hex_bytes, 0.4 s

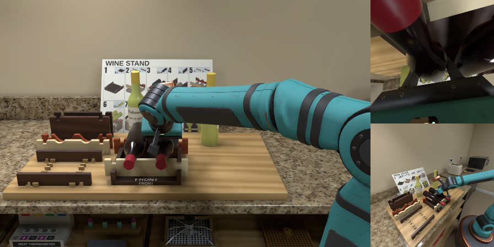R -64 468 1060, 0 76 65, -100 0 0, 59. Camera 1450, 0 36 93, 100 0 0

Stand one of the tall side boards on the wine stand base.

7FC8007D67FC80C7FC52B
